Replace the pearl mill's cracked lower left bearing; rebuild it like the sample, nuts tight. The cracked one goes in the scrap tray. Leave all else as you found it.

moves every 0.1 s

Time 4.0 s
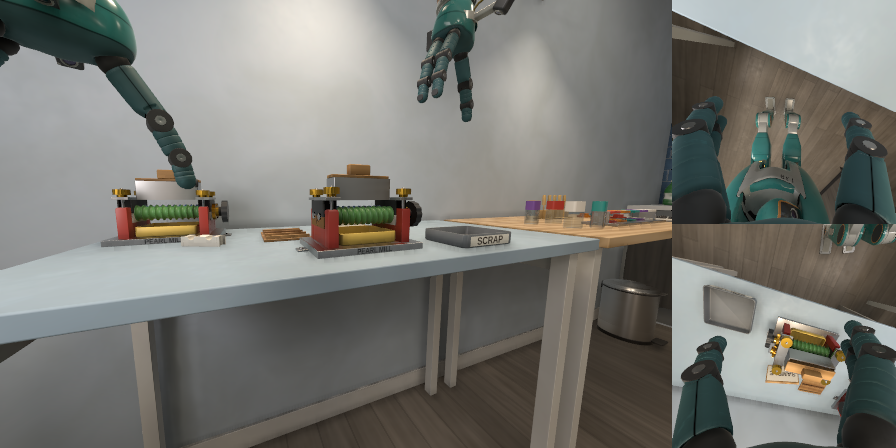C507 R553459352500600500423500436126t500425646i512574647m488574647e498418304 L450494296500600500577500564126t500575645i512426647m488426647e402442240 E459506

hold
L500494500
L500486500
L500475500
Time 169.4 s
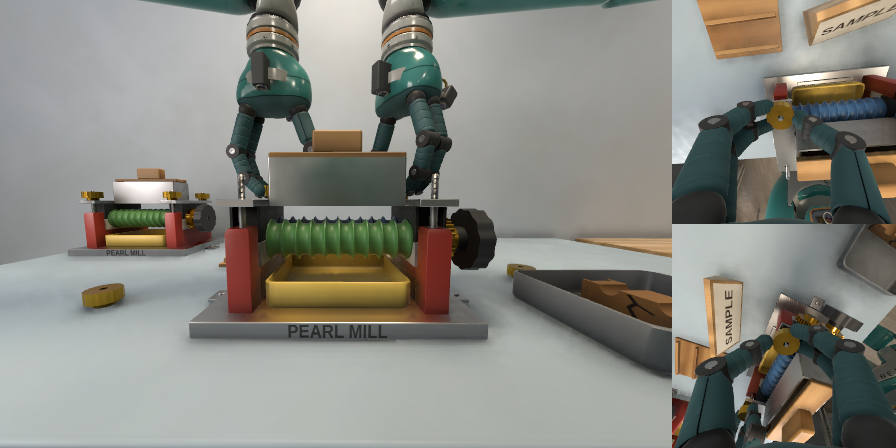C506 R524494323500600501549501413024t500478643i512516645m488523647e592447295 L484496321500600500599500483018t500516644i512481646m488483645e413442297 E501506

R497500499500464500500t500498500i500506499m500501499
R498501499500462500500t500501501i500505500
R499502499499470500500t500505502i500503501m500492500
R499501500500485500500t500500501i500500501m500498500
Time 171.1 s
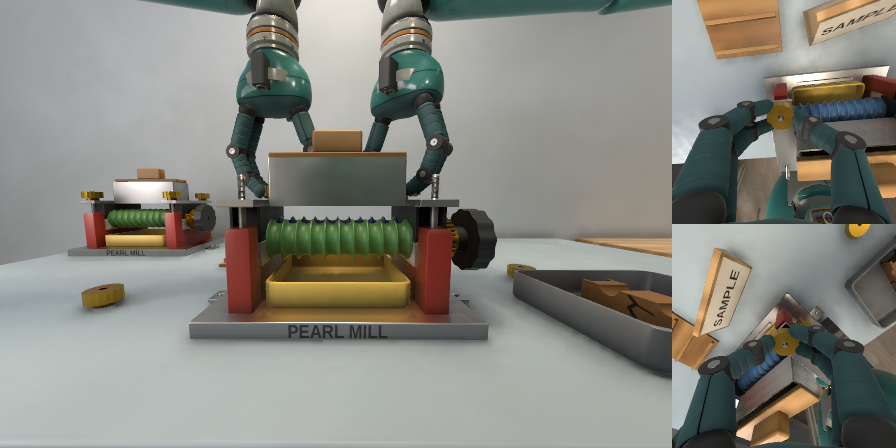C506 R524494323500600500568500427017t500482643i512513644m488519645e592448296 L484496321500600500599500483018t500516644i512481646m488483645e413442297 E501506

Ri500475487m500467484
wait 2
R497500499t500521490i500486494m500480492 Lt500479490i500517493m500516494
Rt500502500i500498500m500498500 L498500503t500498500i500502500m500502500
Rt500499500i500501500m500501500 Lt500501500i500499500m500499500
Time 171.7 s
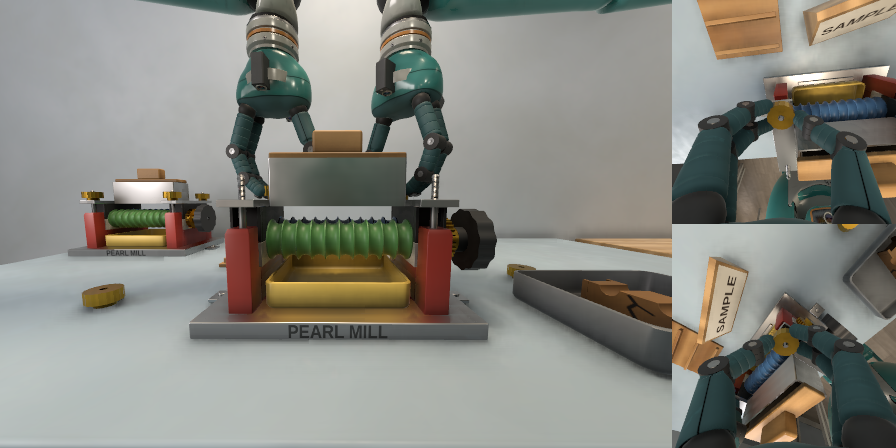C506 R524494323501600500563500423019t500481644i512514645m488521646e591448296 L483496321500600500598500482020t500518645i512480646m488482646e413442297 E501506

Rt500498500i500502500m500502500 Lt500502500i500498500m500497500
Rt500497499i500503499m500503499 L499500503t500502499i500497500m500496500
R498498500t500497500i500503500m500503500 L499498501t500505500i500494500m500495500
R499488499t500497500i500502499m500503500 L500489500t500507500i500496500m500494500
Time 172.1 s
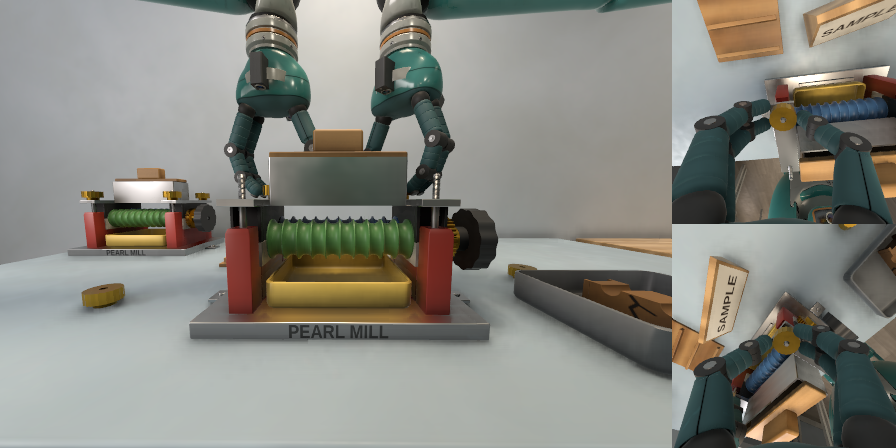C506 R523494323500600500563500422026t500478643i512519645m488524646e591448295 L483495322500600500598500481029t500523645i512476646m488477646e413442297 E501506

R500478499t500499500m500501500 L500479499t500507500i500497500
R505475500500498500500i500501499 L498472498t500504501
R511478501500495500500t500498501i500506501m500501500 L494471497500499500500i500499501
R522494501500491500500t500497502 L487481495500496500500m500500501
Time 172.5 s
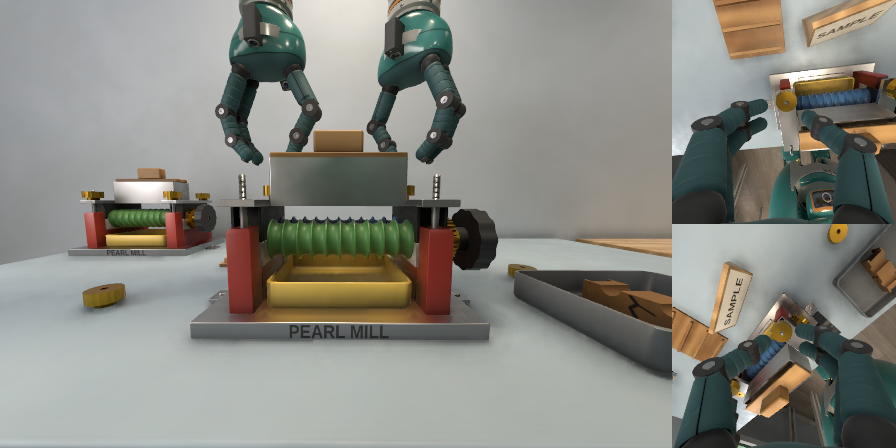C506 R526484323500600500567500426030t500476644i512521645m488525646e592444294 L481484321500600501598500482037t500528646i512474646m488473646e413438295 E501506

R531512501500486500500t500496502i500506502e526506489 L481496492500494500500
R537526502500483500500 L474512490499493500500
R540530503500482500500m500501501 L469523488499492500500e468507484
R542533502500481500500 L465530486500491500500
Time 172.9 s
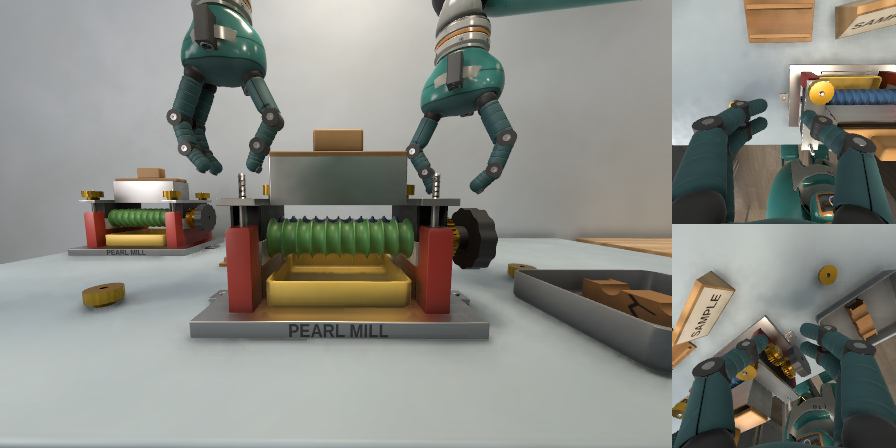C506 R543495324500600500583500445035t500473645i512526646m488526646e605449288 L469490316500600500600500493037t500528646i512474647m488474647e403439290 E501506

R541532502500481500500 L465530485500491500500t500499500
R541532502501481500500 L464532485500491500500
R539530502500482500500 L465532486500491500500
R532524501500486500500 L465532486500490500500
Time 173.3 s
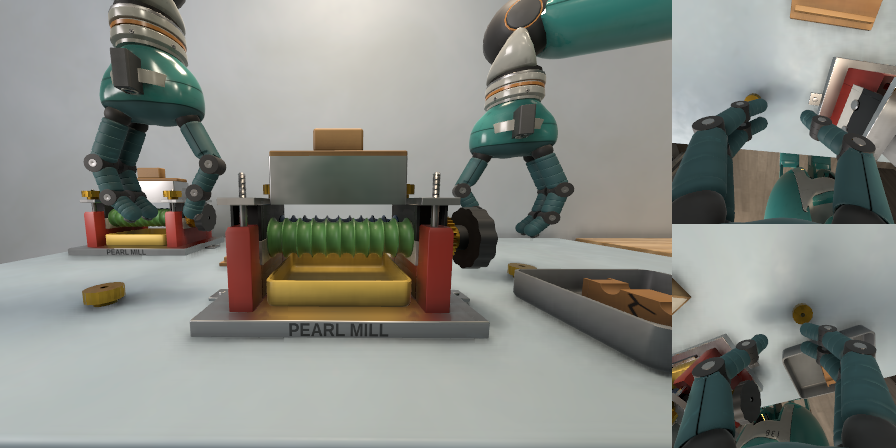C506 R560508324500600500595500469036t500473645i512526646m488526647e618456280 L454503310500600501600500507037t500527646i512474647m488474647e388445280 E501506

R522517501500490500500 L466530487499491500500
R513510501500494500500 L473524490499493500500
R507505501500497500500e503498496 L481516493500495500500
R503502501 L489509495
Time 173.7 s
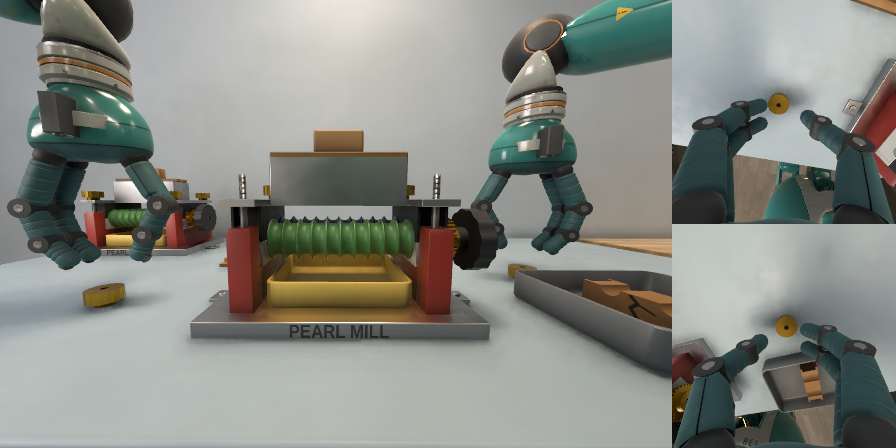C506 R565512325500600500597500477036t500473645i512526646m488526647e621458276 L444513306501600500599499517037t500527646i512474647m488474647e379449271 E501506

L494505498500499501500
L498503499
hold
hold
R500500500500499500500
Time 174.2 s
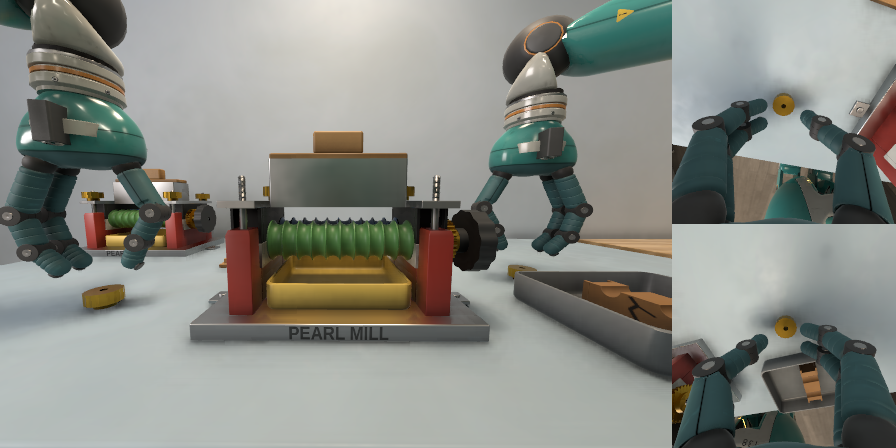C506 R565513325500600500597500477036t500473645i512526646m488526647e622458276 L443514305500600500598500517037t500527646i512474647m488474647e378449270 E501506

hold
R500500500500500500500
hold
hold
R500508500 L500508500
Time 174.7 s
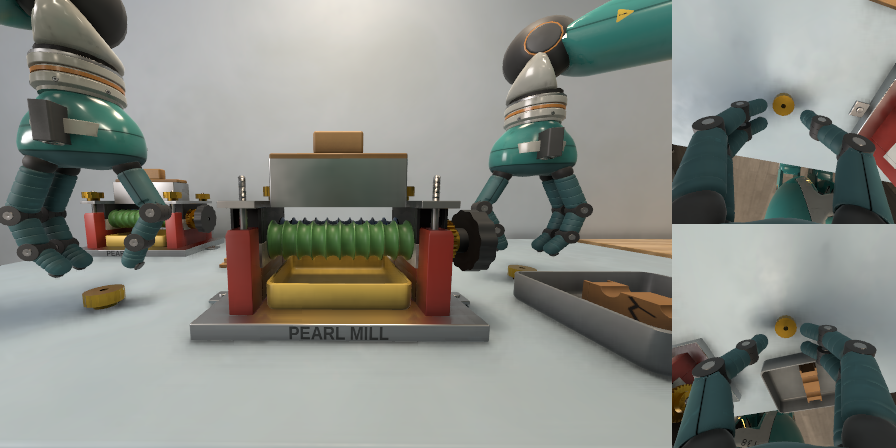C506 R565513325500600500597500478036t500473645i512526646m488526647e622458276 L443514306500600500598500517037t500527646i512474647m488474647e378449270 E501506

R500516500 L501516500500499499500
R500519500 L501518500
R500517500 L501516500
R500512500 L500512500
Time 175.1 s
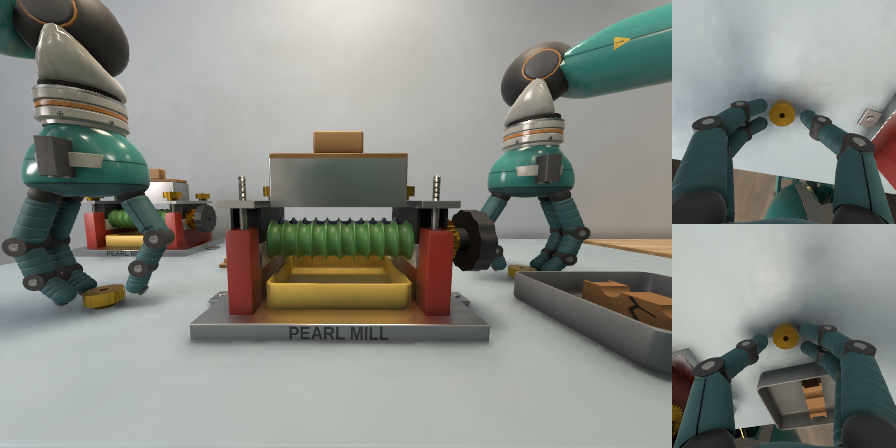C506 R565520325500600500597500478036t500473645i512526646m488526647e622461276 L443521305501600500598499518037t500527646i512474647m488474647e378452271 E501506

R500507500 L500507500
L500503500
R500501500
hold
Rt500504500i500496500m500495500 Lt500495500i500505500m500505500
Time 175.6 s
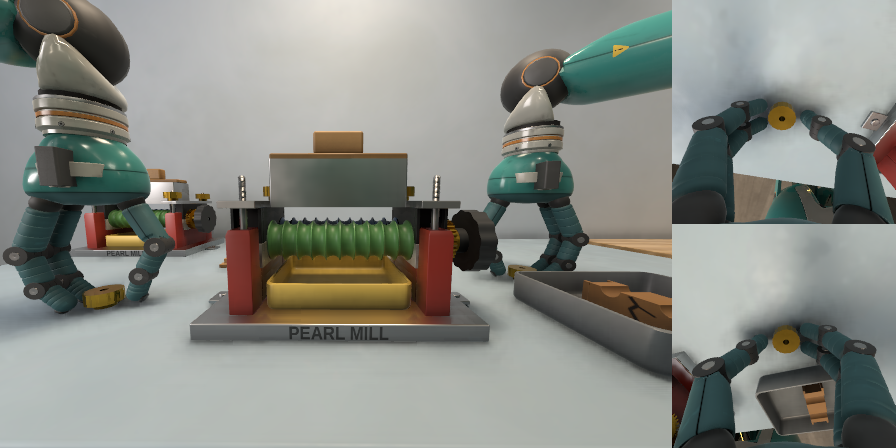C506 R565522325500600500597500478036t500473645i512526646m488526647e622461276 L443523305501600500598499518036t500527646i512474647m488474647e378453271 E501506

Ri500495500 Li500506500m500506500
Rt500504500m500494500 Lt500495500
Rt500504500i500495500m500494500 Lt500495500i500506500m500506500
Rt500504500i500495500m500495500 Lt500495499i500504499m500504499
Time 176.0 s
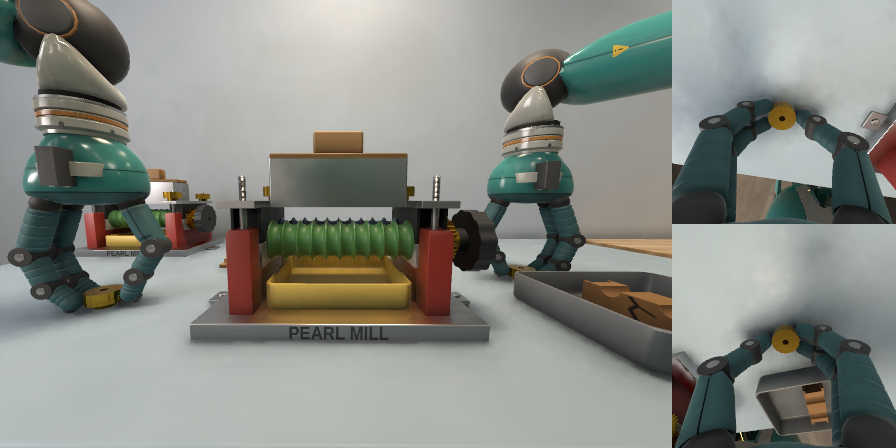C506 R565522325500600500597500478025t500478645i512520646m488520647e622462276 L443522305501600500598499518024t500521646i512480647m488480647e378453271 E501506

Rt500500501i500499500m500499500 Lt500484494i500512496m500513496
Rt500509497i500494498m500493497 Lt500476489i500518493m500519493
Rt500520492i500486495m500485494 Lt500479490i500516493m500517493
Rt500526487i500480492m500480491 L500500500t500480491i500516494m500518493
